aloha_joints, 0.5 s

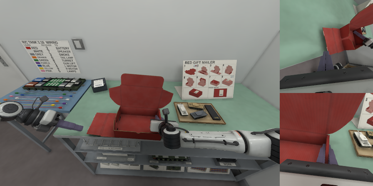R joints 64 32 -99 109 4 -74 100, 561 -93 27, 82 5 -57, 0 -100 -8, 9. L joints 21 79 -33 98 115 -59 1, 444 334 62, 24 -60 -76, -8 -79 60, 0. Torso joints 350. Base. Head 2 38. Camera 155 4 532, 79 3 -61, 4 -100 0
[0.370, 1.374, -0.581, 1.711, 2.012, -1.037, 0.015, 0.00, 1.115, 0.564, -1.723, 1.909, 0.071, -1.283, 1.748, 0.07, 0.350, 0.000, 0.000, 0.000, 0.042, 0.659]

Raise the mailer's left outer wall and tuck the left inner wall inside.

[0.407, 1.381, -0.614, 1.805, 1.835, -1.021, 0.165, 0.04, 1.085, 0.583, -1.722, 1.910, 0.006, -1.254, 1.804, 0.03, 0.350, 0.000, 0.000, 0.000, 0.042, 0.659]
